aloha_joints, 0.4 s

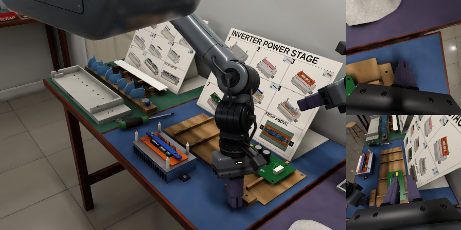R joints 59 59 -91 98 -30 18 -137, 462 -166 207, 12 76 -64, 99 -16 0, 22. L joints 56 -8 -119 77 -48 -18 -133, 229 -134 26, -14 -21 -97, -84 55 0, 2. Torso joints 593. Base. Camera -281 -431 601, 62 60 -51, 70 -72 -1
[0.985, -0.133, -2.071, 1.336, -0.829, -0.308, -2.314, 0.03, 1.024, 1.030, -1.586, 1.713, -0.524, 0.320, -2.382, 0.23, 0.593, 0.000, 0.000, 0.000]

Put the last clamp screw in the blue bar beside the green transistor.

[0.863, 0.008, -1.962, 1.501, -0.799, -0.646, -1.811, 0.00, 1.025, 1.030, -1.586, 1.712, -0.525, 0.320, -2.383, 0.23, 0.593, 0.000, 0.000, 0.000]
